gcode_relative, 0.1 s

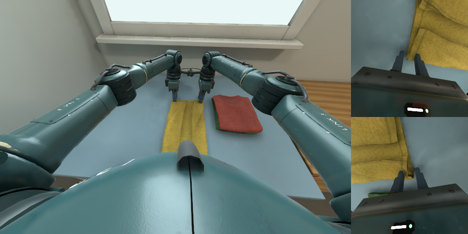R 595 -89 25, -14 7 -99, 99 2 -14, 30. L 593 52 24, -14 -5 -99, -99 0 14, 28. Base. Head 5 52. Camera 104 7 476, 61 5 -79, 9 -100 0

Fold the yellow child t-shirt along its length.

T1 G91 G1 X0.0 Y0.2 Z-1.0
T2 G91 G1 X0.0 Y0.2 Z-1.1
